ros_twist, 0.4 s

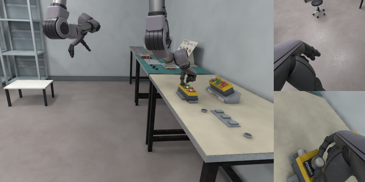R 396 -357 862, 0 1 -100, 89 -45 0, 13, tips 15 26 108, 23 65 109, 5 44 72, -11 40 64, -27 37 58. L 251 345 1023, 40 -8 -92, 49 -82 28, 96, tips 15 12 123, 26 -105 124, 5 -106 125, -16 -106 122, -40 -102 103. Base. Camera -776 -497 1211, 87 36 -34, 39 -92 4

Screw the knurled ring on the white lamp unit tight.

right_twist: {linear: {x: -0.007, y: 0.005, z: 0.000}, angular: {x: 0.01, y: 0.02, z: -1.61}}
right_gripper: {position: 0.000}
right_thumb: {thumb_x: -0.002, thumb_y: 0.004, thumb_z: 0.000}
right_index: {index_x: 0.000, index_y: -0.003, index_z: 0.000}
right_middle: {middle_x: 0.000, middle_y: 0.000, middle_z: -0.010}
right_ring: {ring_x: 0.000, ring_y: 0.000, ring_z: -0.010}
right_little: {little_x: 0.000, little_y: 0.000, little_z: -0.007}
left_twist: {linear: {x: 0.000, y: 0.000, z: 0.000}, angular: {x: 0.00, y: 0.00, z: 0.00}}
left_gripper: {position: 0.096}
left_thumb: {thumb_x: 0.000, thumb_y: 0.000, thumb_z: 0.000}
left_index: {index_x: 0.000, index_y: 0.000, index_z: 0.000}
left_middle: {middle_x: 0.000, middle_y: 0.000, middle_z: 0.000}
left_ring: {ring_x: 0.000, ring_y: 0.000, ring_z: 0.000}
left_little: {little_x: 0.000, little_y: 0.000, little_z: 0.000}
cmd_vel: {linear: {x: 0.000, y: 0.000}, angular: {z: 0.000}}
